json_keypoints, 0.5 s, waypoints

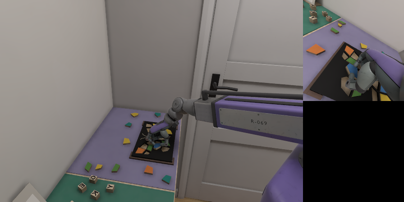R 611 93 22, -20 9 -98, 81 57 -12, 6, tips 18 27 105, 18 66 106, 7 32 70, -8 28 64, -17 31 57. Base. Camera 93 599 650, 66 -59 -47, -65 -76 2
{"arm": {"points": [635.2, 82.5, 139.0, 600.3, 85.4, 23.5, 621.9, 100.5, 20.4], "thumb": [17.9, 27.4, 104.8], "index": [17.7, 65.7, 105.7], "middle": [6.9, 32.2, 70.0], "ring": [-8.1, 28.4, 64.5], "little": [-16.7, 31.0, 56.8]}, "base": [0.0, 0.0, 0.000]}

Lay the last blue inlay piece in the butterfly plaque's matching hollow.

{"arm": {"points": [629.9, 85.2, 136.1, 604.8, 87.0, 18.3, 621.1, 98.4, 16.7], "thumb": [16.5, 32.4, 101.9], "index": [19.7, 57.7, 100.7], "middle": [6.9, 32.2, 70.6], "ring": [-8.2, 28.7, 63.4], "little": [-16.0, 31.1, 58.4]}, "base": [0.1, 0.0, 0.000]}
